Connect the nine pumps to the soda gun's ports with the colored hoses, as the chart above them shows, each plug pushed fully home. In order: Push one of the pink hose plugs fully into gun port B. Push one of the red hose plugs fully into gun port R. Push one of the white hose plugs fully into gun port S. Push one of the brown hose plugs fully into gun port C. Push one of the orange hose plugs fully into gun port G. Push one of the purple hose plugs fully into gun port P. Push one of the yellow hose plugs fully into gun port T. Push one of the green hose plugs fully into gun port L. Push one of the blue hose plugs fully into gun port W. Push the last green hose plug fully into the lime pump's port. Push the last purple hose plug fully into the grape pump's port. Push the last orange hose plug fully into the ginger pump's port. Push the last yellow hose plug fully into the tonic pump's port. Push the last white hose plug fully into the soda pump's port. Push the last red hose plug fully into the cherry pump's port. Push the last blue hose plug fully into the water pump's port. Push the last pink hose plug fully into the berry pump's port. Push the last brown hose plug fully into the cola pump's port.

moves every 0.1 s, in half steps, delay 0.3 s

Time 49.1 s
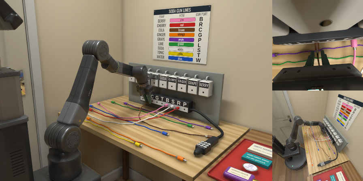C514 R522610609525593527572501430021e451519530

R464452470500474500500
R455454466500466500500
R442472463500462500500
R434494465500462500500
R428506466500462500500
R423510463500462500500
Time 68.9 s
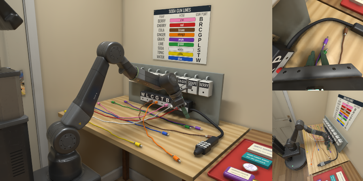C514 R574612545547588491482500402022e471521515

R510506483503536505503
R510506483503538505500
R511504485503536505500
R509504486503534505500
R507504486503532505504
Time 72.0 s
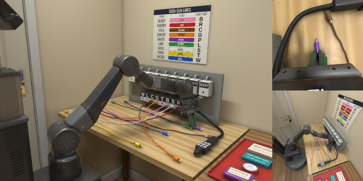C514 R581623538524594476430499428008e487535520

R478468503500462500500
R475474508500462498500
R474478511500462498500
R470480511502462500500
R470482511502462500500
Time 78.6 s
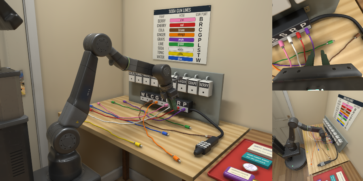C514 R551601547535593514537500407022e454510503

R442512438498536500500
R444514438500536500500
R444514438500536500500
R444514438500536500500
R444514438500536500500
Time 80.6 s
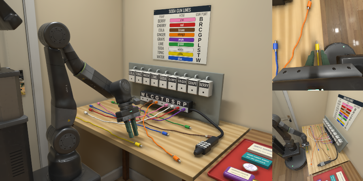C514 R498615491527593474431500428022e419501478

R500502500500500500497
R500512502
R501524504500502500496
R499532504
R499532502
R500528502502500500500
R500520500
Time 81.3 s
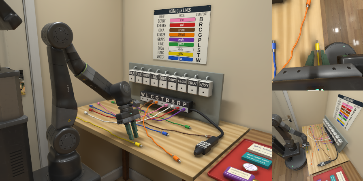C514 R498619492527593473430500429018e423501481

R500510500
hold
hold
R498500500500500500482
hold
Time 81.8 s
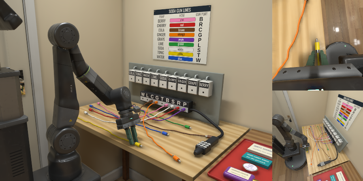C514 R498624492527593474430500429018e427501484

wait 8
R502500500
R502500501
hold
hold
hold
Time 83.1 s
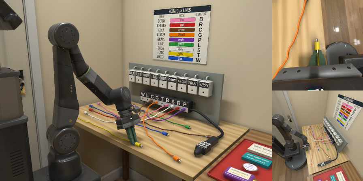C514 R498624492527593474430500429007e427501484

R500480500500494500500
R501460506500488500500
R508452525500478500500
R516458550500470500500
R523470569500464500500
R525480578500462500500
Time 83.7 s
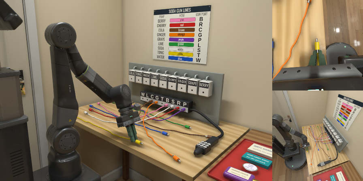C514 R499619493528593476435500424008e422501480

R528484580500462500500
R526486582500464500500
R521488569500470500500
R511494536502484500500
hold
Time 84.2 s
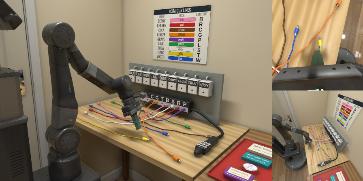C514 R506612512535593486464500407000e425501483

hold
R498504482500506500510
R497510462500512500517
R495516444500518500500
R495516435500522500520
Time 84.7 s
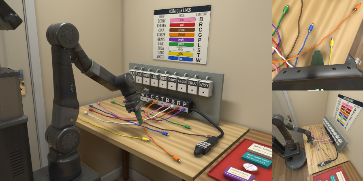C514 R508611519536593490473500404000e426501484

R495514444498518500500
R496510460498512500500
R497506480500508500500
hold
hold
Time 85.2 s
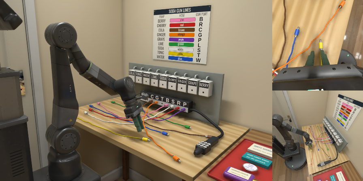C514 R507615505534593484458500409022e425501482

hold
R500512502500498500497
R500526502500498500496
R498532500
R498532500
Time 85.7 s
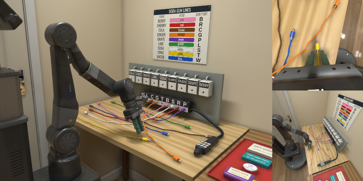C514 R506616503534593484456500410022e425501483

R498526500
R498520500
R500510500
hold
hold
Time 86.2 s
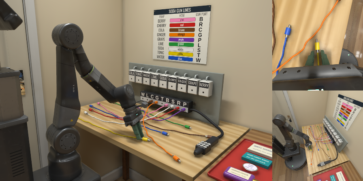C514 R506624504534593484457500410022e431502487

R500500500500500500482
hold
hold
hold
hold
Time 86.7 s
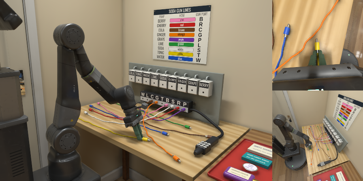C514 R506624504534593484457500410008e431502487

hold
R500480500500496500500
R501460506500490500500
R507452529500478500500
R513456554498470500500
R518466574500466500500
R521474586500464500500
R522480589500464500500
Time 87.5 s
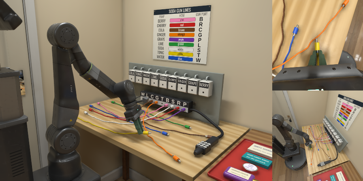C514 R508615510536593488470499405009e426501484

R522482589500464500500
R522482589502462500500
R522482589502462501500
R522482589500464500500
R520482590500464500500
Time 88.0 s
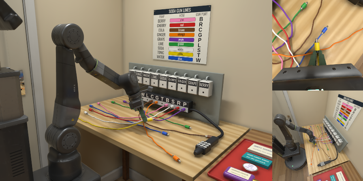C514 R514609533537593501504499400008e431502490

R520482590502464500500
R521482587502464500500
R521482587502464500500
R519484588500464500500
R519492588500464500500
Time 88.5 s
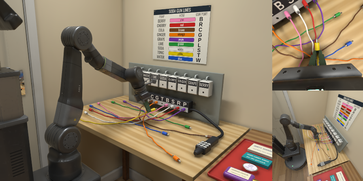C514 R521605558535593513538499407008e438505500

R521504586502464500500
R525522576502468500500
R526532566500474500500
R522530548500482500500
R515518529502488500500
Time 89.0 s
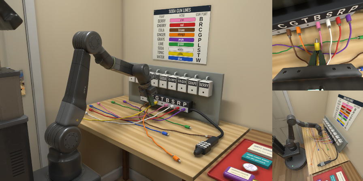C514 R527605581528593524565500424008e447510513

R507508511
hold
hold
hold
hold
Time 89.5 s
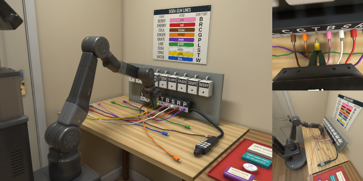C514 R531610588526593527573500431008e452514519

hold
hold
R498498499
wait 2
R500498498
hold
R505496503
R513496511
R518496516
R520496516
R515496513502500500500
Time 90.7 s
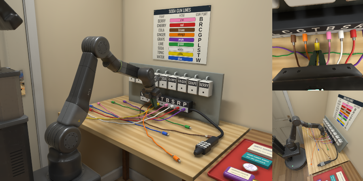C514 R532610589526593527572500431008e453515520

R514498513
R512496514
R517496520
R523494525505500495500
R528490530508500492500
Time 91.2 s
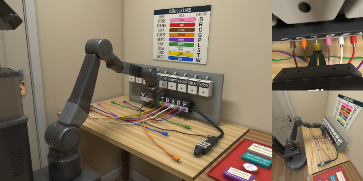C514 R535610592524594526572500431008e456517523

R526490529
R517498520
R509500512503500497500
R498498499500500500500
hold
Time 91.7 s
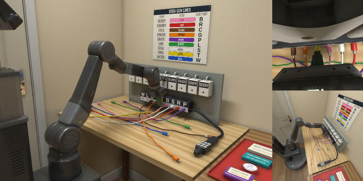C514 R540610597526593527572500431000e459520526

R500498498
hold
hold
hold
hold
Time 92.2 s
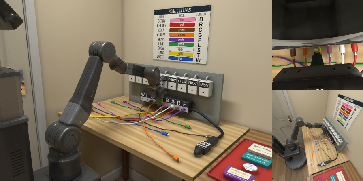C514 R540610597526593527572500431000e459520526

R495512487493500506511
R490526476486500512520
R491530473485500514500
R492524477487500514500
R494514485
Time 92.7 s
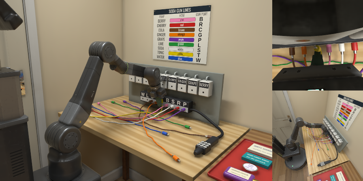C514 R539613594522595522572500431000e460521527

hold
hold
hold
hold
hold
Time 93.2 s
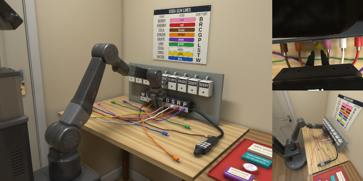C514 R538616591516597517572500431020e462522528

R494494491
R490492486498500500500
R490490484
R490492486
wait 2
R500500498
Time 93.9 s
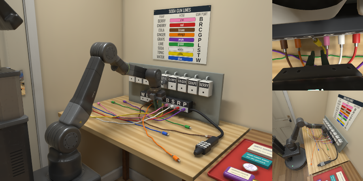C514 R536615588516597516572500431020e460521526

hold
hold
R501498496498500492500
R504500491494500483500
R505502486491498473500
R506504484488498468500
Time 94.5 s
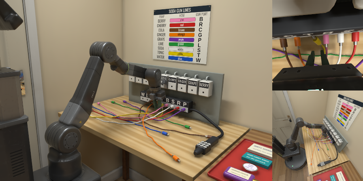C514 R536615588516597516572499431020e460520526

R508504482488498468500
R508504482490498469500
R509508486492498477500
R510514489494500485500
R513520493
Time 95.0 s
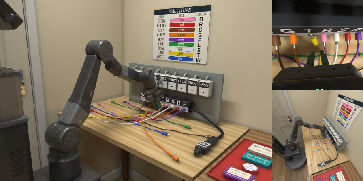C514 R538616585540591507570474434020e454518526

R513522495
R513524495
R513524495
R509516496
hold
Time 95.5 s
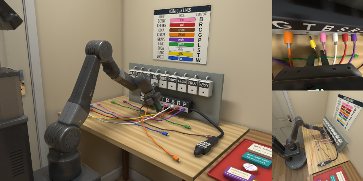C514 R540619584549587505568466435020e456520528

hold
R503504495500500502480
hold
hold
hold
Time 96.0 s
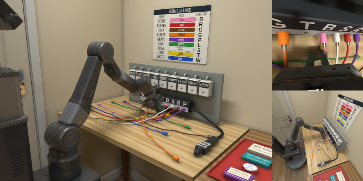C514 R541621584549587505568465435020e457521529

hold
hold
hold
hold
R498498500
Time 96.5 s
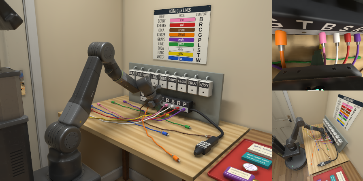C514 R542622583548587505568466435000e457521529

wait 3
R494480499503502503500
R488460501506504507500
R482438502509506510500
R478428503510506514500
R483426498513508518500
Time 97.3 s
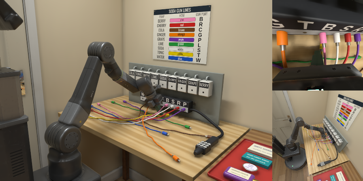C514 R541619584547588505568468434000e456519527

R494438491515510521500
R511464479518510524500
R524488473519510526500
R530512472519510526500
R525528477518510522510
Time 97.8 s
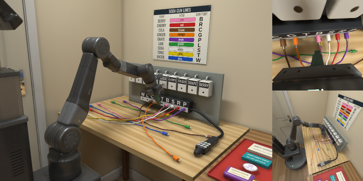C514 R538602583534593513566487426000e453514519

R514544488512506514508
R502552500505502505520
R497548505502502501500
R495536505
R497520503
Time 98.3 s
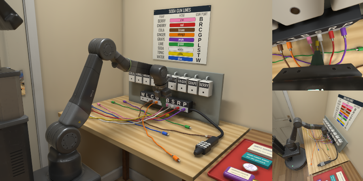C514 R544609578517595525561510421010e462517518

hold
R498500499
hold
hold
hold
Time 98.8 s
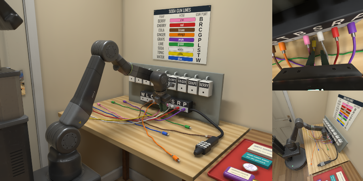C514 R543616579517595526560510421019e463519519

R497482497498500499500
R495464495497500495500
R491442496494502491500
R484432502491502488500
R466450521487502482500
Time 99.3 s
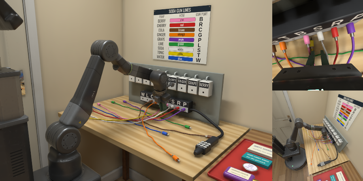C514 R543613579519595524561508421020e461518518

R453482536484502477500
R464514538484502477500
R484532527485500481503
R507546511488500484500
R518548500491500488500
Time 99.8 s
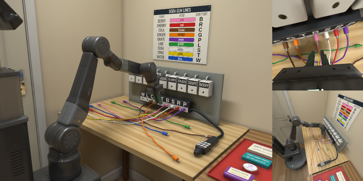C514 R535604585535593512559489420020e452515520

R519540495494502491500
R515528494497502495500
R509520494
R505514495500500500500
hold
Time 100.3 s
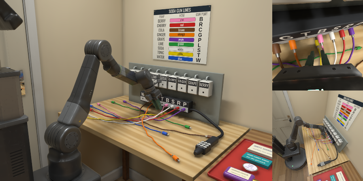C514 R538614586544589505556476421023e454519527

hold
R492502502501494506495
R482496509504486509500
R488514509504488509500
R498532507
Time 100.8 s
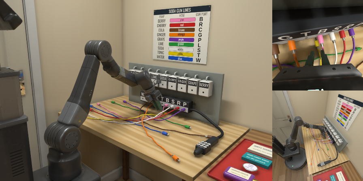C514 R538614587545589506558476422023e454519527

R506536499
R512534489
R521520485
R519502483
R511498487
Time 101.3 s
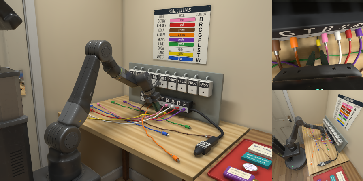C514 R538620587542590509563479425018e456520528

hold
hold
hold
R505506497
R510512500502500500500
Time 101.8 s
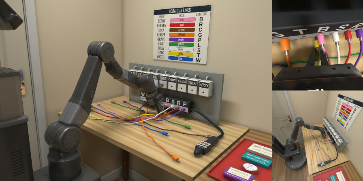C514 R541620586541591510563479425017e457520527

R510514500
R510514500502502500483
hold
hold
hold
hold
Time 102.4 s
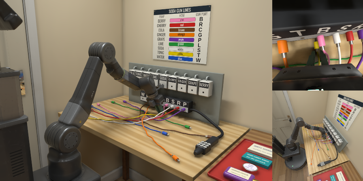C514 R543623586542590510563479425017e459522529

hold
R485496499504498501500
R469490501511494503500
R457478502515492504500
R455466503518490506500
R462456503518488506500
